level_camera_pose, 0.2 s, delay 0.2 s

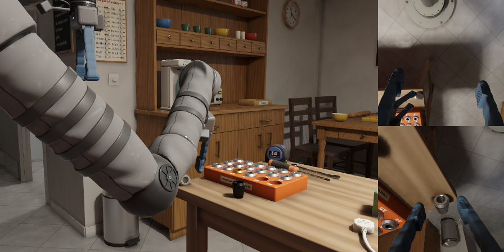R -4 230 852, -12 93 35, -93 2 -38, 56. L -261 -13 824, 0 100 0, -49 0 87, 124. Camera 286, 0 14 99, 100 -1 0
R499558463488593535407502462056 L435497456500600500451500587124

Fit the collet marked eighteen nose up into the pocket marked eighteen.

R499565463487593535407500464056
